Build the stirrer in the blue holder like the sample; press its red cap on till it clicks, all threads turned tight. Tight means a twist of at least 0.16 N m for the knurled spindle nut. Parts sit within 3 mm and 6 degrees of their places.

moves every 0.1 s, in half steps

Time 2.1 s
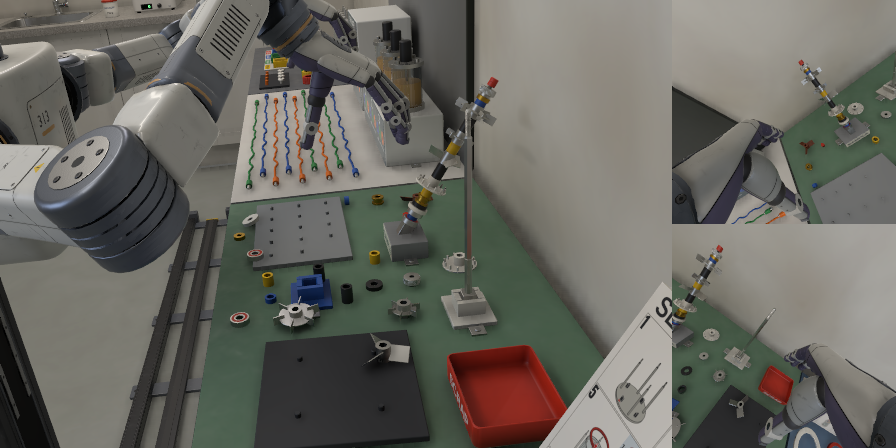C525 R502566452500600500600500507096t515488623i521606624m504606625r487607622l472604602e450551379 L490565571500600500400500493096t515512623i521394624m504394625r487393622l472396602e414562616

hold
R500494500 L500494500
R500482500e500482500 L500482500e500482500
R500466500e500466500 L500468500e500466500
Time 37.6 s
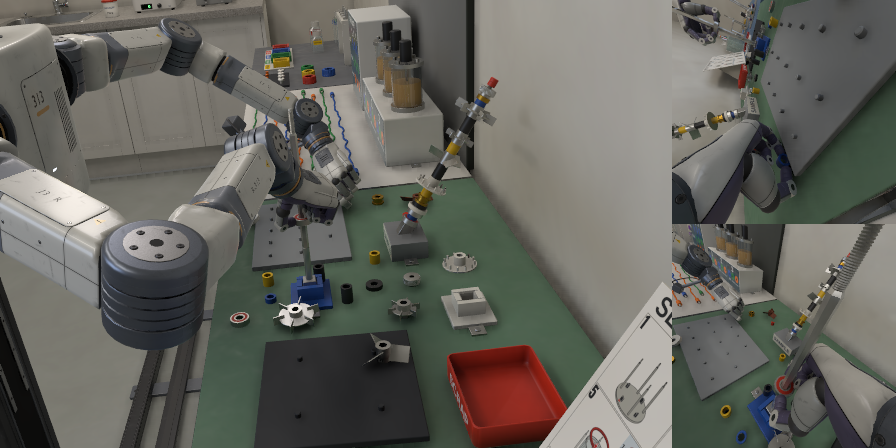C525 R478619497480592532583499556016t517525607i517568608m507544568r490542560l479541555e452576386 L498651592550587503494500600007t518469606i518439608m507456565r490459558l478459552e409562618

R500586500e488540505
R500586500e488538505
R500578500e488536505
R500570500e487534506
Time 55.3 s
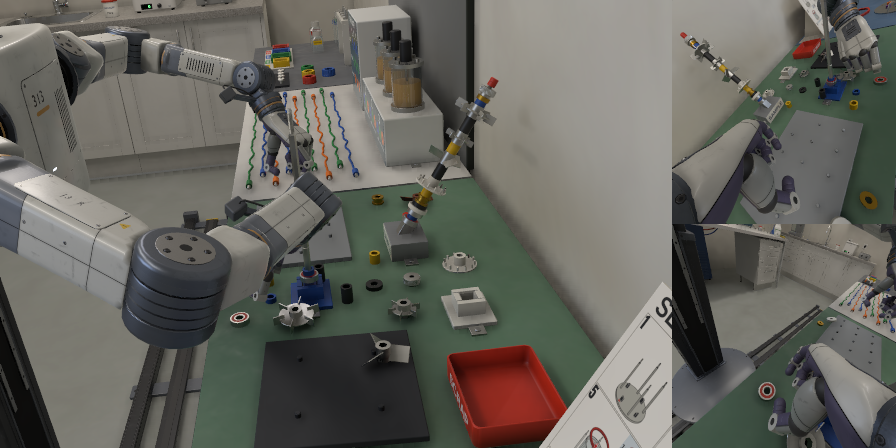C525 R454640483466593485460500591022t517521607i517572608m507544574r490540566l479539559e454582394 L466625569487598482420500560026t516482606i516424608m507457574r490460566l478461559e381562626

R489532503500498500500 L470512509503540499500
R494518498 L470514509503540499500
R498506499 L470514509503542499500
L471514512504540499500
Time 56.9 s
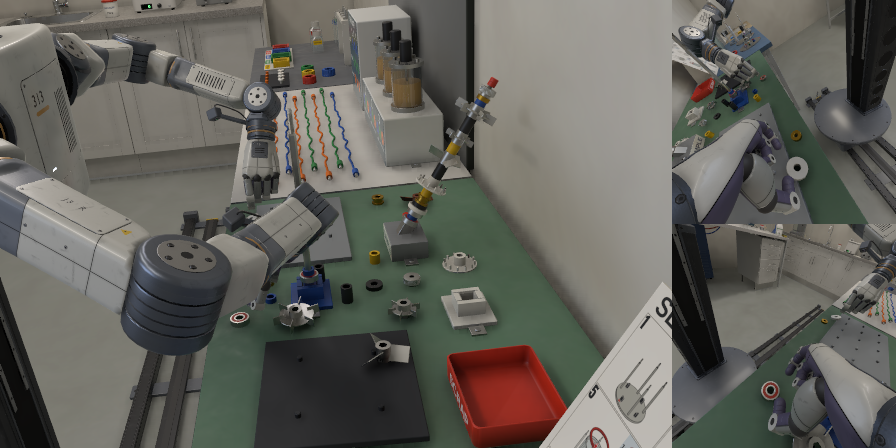C525 R452643483466593485459500591022t517521607i517572608m507544574r490540566l479539559e453584394 L445641576483599502492496600026t516482606i516424608m507457574r490460566l478461559e383567625

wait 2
L500500500
hold
R496508499
R487520496
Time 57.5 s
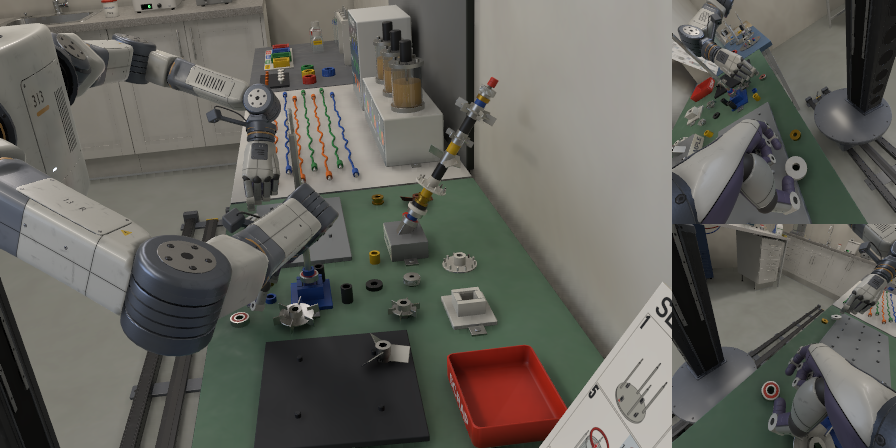C525 R452644483466593485459500591022t517521607i517572608m507544574r490540566l479539559e453584394 L445641576483599502492496600026t516482606i516424608m507457574r490460566l478461559e383567625

R482532492
R480536491
R485534493
R490528497
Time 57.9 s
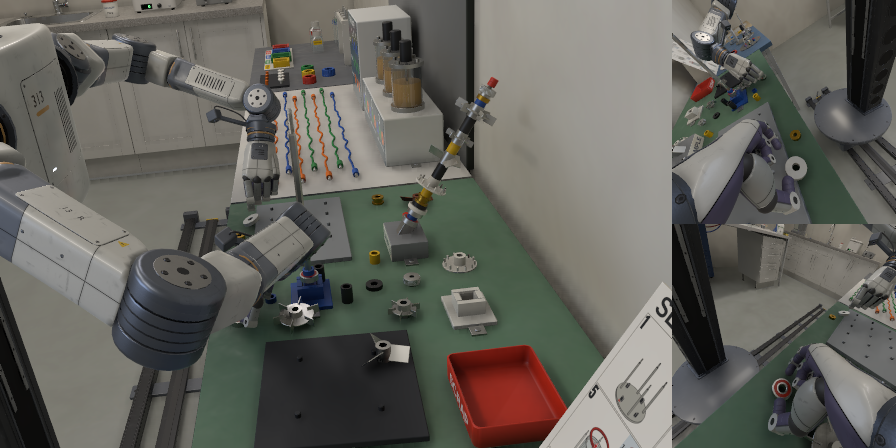C525 R449650481466593485459500591022t517521607i517572608m507544574r490540566l479539559e451588393 L445641576483599502492496600026t516482606i516424608m507457574r490460566l478461559e383567625

R496522499
R498518499
R498514499
hold
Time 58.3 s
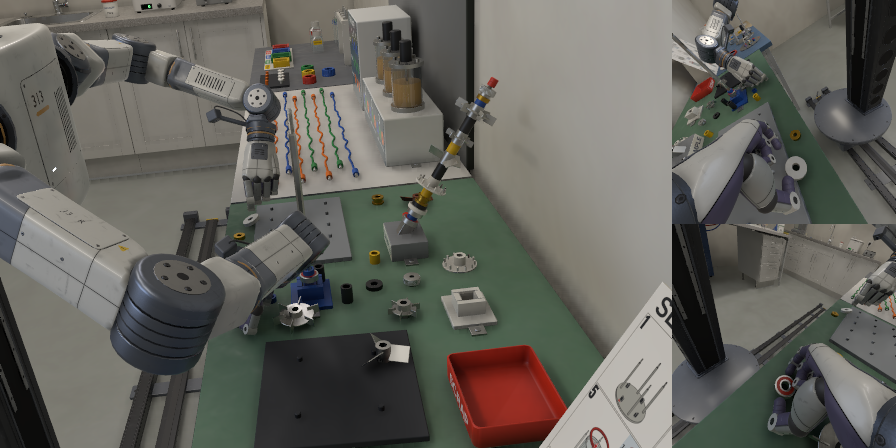C525 R448653481466593485459500591022t517521606i517572608m507544574r490540566l479539559e450589394 L445641576483599502492496600026t516482606i516424608m507457574r490460566l478461559e383567625

Ri499501500
Rt500505500i500495500
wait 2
Rt499500500i500498500
Rt499500500i500498499m500500499
Rt499502500i500497499m500500497r500500497l500500497
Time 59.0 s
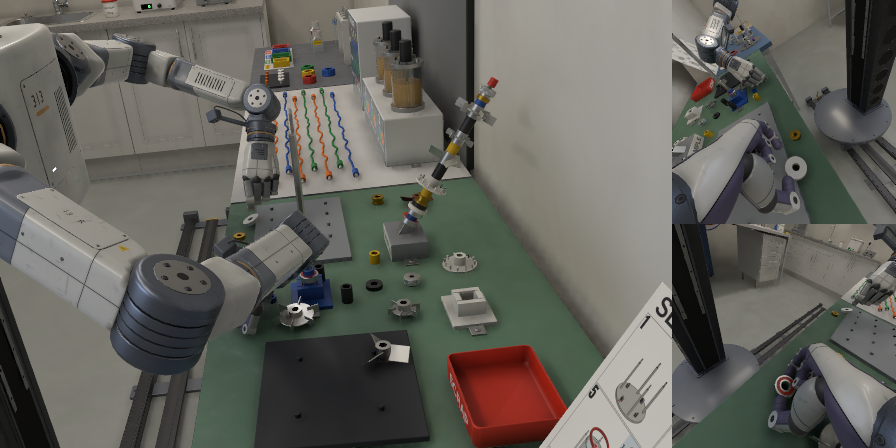C525 R448653481466593485459500591017t518523606i517568607m507544574r490540566l479539559e450589394 L445641576483599502492496600026t516482606i516424608m507457574r490460566l478461559e383567625

hold
Rt500503500i501496499m500500497r500500497
Rt500503499m500500497r500500497l501501498
R500496500m500500497l501501498e504492499
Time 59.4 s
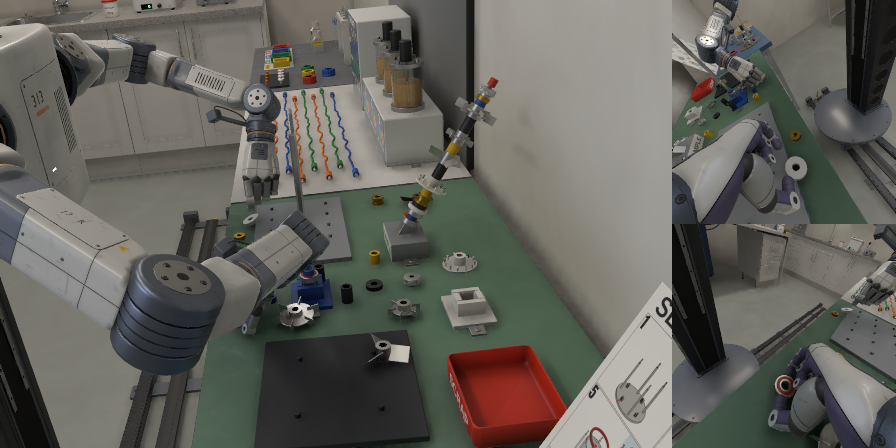C525 R448653481466593485459500591016t518525606i518567607m507544570r490540562l479540556e450589394 L445641576483599502492496600026t516482606i516424608m507457574r490460566l478461559e383567625

R498488499m500500497r500500497l500501498
R501474498500504500500t499502500i500496499m500500497r500500497l500500498
R503464499500508500500t499501500i500497499r500501498
R508448496500514500500m500500499r500501500
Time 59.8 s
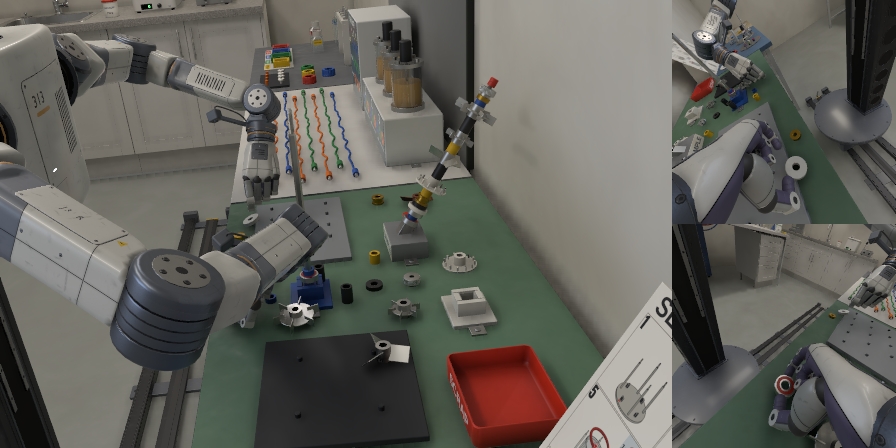C525 R448649481466593486462500592016t518525607i517568608m507544567r490541559l479540554e451587392 L445641576483599502492496600026t516482606i516424608m507457574r490460566l478461559e383567625

R513436494500520500500m500500501l500500501
R525422487500526500500
R535414484499530502500e493452458
R543404478499532502500e491446455
